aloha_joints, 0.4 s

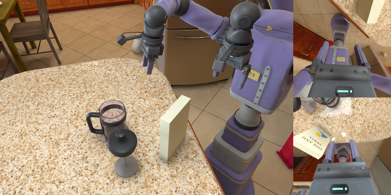R joints 140 51 -122 86 108 -92 55, 395 -269 283, 16 -9 -98, -46 -89 0, 38. L joints 138 11 -103 76 133 -98 63, 328 -6 338, 0 0 -100, 0 -100 0, 68. Torso joints 416. Camera 829 208 736, -49 -55 -68, -73 69 -3
[2.416, 0.184, -1.796, 1.326, 2.328, -1.709, 1.106, 1.00, 2.446, 0.891, -2.135, 1.498, 1.885, -1.612, 0.960, 0.56, 0.416]

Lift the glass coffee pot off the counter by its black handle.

[2.417, 0.184, -1.795, 1.327, 2.330, -1.709, 1.108, 1.00, 2.195, 0.658, -2.140, 1.044, 1.791, -1.465, 1.018, 0.56, 0.416]
